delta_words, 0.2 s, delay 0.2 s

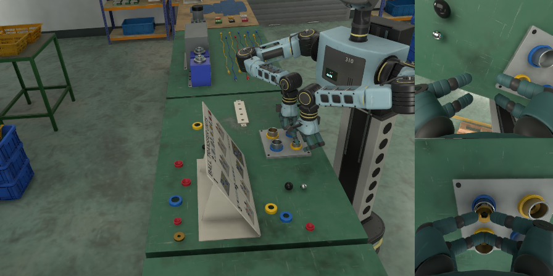R 290 847 1301, 0 100 0, 3 0 -100, 15, tips 19 -15 109, 19 16 108, -19 5 108, -19 -5 108. L 316 802 1097, 1 100 0, -41 1 91, 33, tips 19 25 110, 19 -25 110, -19 -25 109, -19 25 109. Base. Camera 889, -3 56 83, 100 6 0

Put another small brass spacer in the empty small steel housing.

R down 8 open 5t500496500i500503500m500503500r500497500 L right 0 open 1t500501500i500500500m500500500r500500500 B500500500
